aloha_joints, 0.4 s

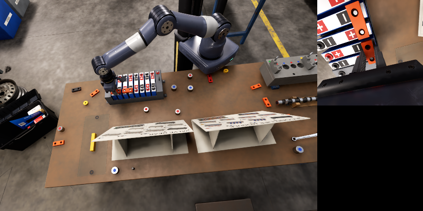R joints 100 68 35 0 77 -158, -49 -640 967, 0 0 -100, 85 -52 0, 23. Torso joints 578. Base. Camera 526 -678 1756, -39 21 -90, 58 81 -7
[1.740, 1.190, 0.609, 0.002, 1.337, -2.761, 0.21, 0.578, 0.000, 0.000, 0.000]

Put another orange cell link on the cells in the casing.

[1.741, 1.192, 0.608, 0.003, 1.338, -2.763, 0.38, 0.578, 0.000, 0.000, 0.000]
